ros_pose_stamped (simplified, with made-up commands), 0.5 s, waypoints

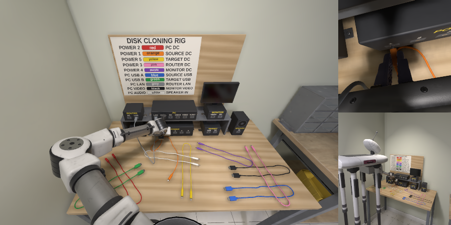R 812 154 46, 50 9 -86, 19 -98 0, 11. Base. Camera 254 14 680, 78 13 -61, 16 -99 0
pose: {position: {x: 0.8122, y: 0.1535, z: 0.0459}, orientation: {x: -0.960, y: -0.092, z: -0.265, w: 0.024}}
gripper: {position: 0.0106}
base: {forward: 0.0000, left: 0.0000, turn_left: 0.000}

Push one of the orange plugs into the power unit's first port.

pose: {position: {x: 0.8258, y: 0.1560, z: 0.0455}, orientation: {x: -0.959, y: -0.091, z: -0.267, w: 0.023}}
gripper: {position: 0.0000}
base: {forward: 0.0000, left: -0.0001, turn_left: 0.000}
